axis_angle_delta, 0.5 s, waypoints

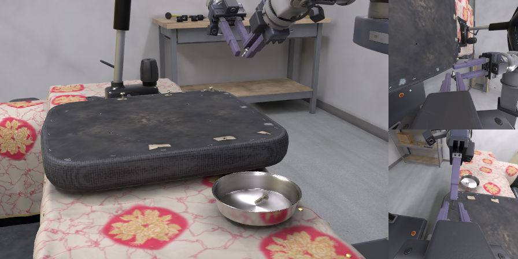R 638 81 225, -6 80 -60, 100 7 0, 22. L 635 112 231, 6 -82 -57, 4 -57 82, 12. Camera 1019 1029 378, -25 -91 -32, -96 27 -1

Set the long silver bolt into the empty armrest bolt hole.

right position: -0.5 -2.4 -0.4; rotation: -0.20 0.51 -0.84 7.8
left position: 0.0 2.1 -0.9; rotation: 0.28 0.78 0.56 7.4; gripper: 0.9
